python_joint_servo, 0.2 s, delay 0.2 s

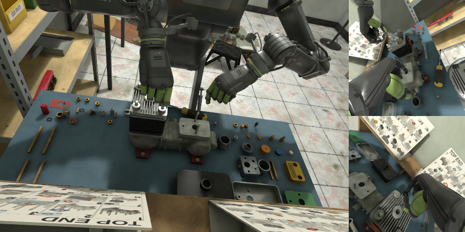R joints 70 47 -71 122 50 -78 54, 468 -126 240, 2 0 -100, 95 30 2, 4, tips 18 33 106, 19 60 108, 7 44 67, -10 41 60, -22 41 54. L joints 40 40 -46 124 67 -77 -8, 371 73 182, 0 0 -100, -31 95 0, 39, tips 15 -10 124, 15 -84 125, 7 -43 74, -10 -40 66, -21 -39 60. Torso joints 458. Base. Camera 892 -154 662, -66 13 -74, -1 98 18
right.servo_j([1.215, 0.827, -1.231, 2.135, 0.865, -1.361, 0.947])
right.gripper.move(0.004)
right.move_thumb(0.018, 0.033, 0.106)
right.move_index(0.019, 0.060, 0.108)
right.move_middle(0.007, 0.044, 0.067)
right.move_ring(-0.010, 0.041, 0.060)
right.move_little(-0.022, 0.041, 0.054)
left.servo_j([0.692, 0.698, -0.807, 2.162, 1.162, -1.343, -0.143])
left.gripper.move(0.039)
left.move_thumb(0.015, -0.010, 0.124)
left.move_index(0.015, -0.084, 0.125)
left.move_middle(0.007, -0.043, 0.074)
left.move_ring(-0.010, -0.040, 0.066)
left.move_little(-0.021, -0.039, 0.060)
torso.move(0.458)
base.move(0.000, 0.000, 0.000)

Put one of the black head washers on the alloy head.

right.servo_j([1.181, 0.800, -1.251, 2.115, 0.830, -1.319, 0.931])
right.gripper.move(0.001)
right.move_thumb(0.018, 0.034, 0.105)
right.move_index(0.019, 0.057, 0.106)
right.move_ring(-0.010, 0.041, 0.059)
right.move_little(-0.022, 0.040, 0.054)
left.servo_j([0.691, 0.698, -0.807, 2.162, 1.163, -1.342, -0.144])
left.move_thumb(0.015, -0.009, 0.125)
left.move_ring(-0.010, -0.040, 0.065)
